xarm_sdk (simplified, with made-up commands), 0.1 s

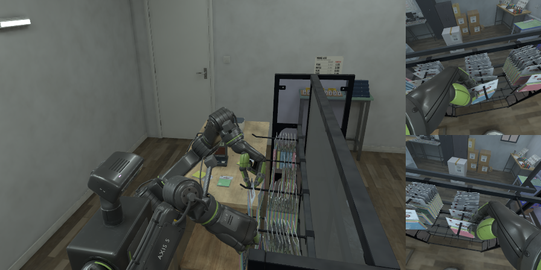R 460 -147 563, 5 48 -88, 98 -20 -6, 0, tips 15 40 124, 24 51 125, 7 53 125, -10 43 56, -22 42 51. L 462 85 562, 0 -47 -88, -99 -14 8, 0, tips 15 -39 124, 24 -52 126, 7 -50 125, -10 -43 56, -22 -42 51. Base. Camera 514 -729 1091, -22 89 -40, 98 22 -4
right.set_servo_cartesian([459.5, -147.4, 563.1, -176.3, -28.3, 76.5])
right.set_gripper_position(0)
right.move_thumb(15.4, 39.9, 124.2)
right.move_index(23.9, 51.2, 125.3)
right.move_middle(6.6, 52.5, 125.1)
right.move_ring(-10.3, 42.9, 55.8)
right.move_little(-21.8, 41.8, 51.2)
left.set_servo_cartesian([462.1, 85.3, 561.6, 175.0, -27.3, -79.4])
left.set_gripper_position(0)
left.move_thumb(15.0, -39.4, 123.7)
left.move_index(23.9, -52.3, 125.5)
left.move_middle(6.9, -50.3, 125.2)
left.move_ring(-10.0, -43.1, 55.8)
left.move_little(-21.7, -41.6, 50.6)
base.move(0.0, 0.0, 0.0)

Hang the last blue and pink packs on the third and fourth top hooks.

right.set_servo_cartesian([473.5, -147.0, 563.2, -178.6, -28.3, 73.6])
right.move_thumb(17.2, 50.3, 120.8)
right.move_index(22.5, 46.2, 123.3)
right.move_middle(6.0, 47.6, 122.7)
right.move_ring(-10.6, 42.4, 56.0)
right.move_little(-21.1, 40.9, 52.0)
left.set_servo_cartesian([476.1, 84.0, 560.7, 177.3, -27.3, -76.4])
left.move_thumb(15.9, -49.8, 120.6)
left.move_index(23.1, -49.0, 124.3)
left.move_middle(6.0, -45.0, 122.0)
left.move_ring(-10.1, -43.4, 55.6)
left.move_little(-21.3, -41.6, 50.6)
base.move(0.1, -0.2, 0.0)
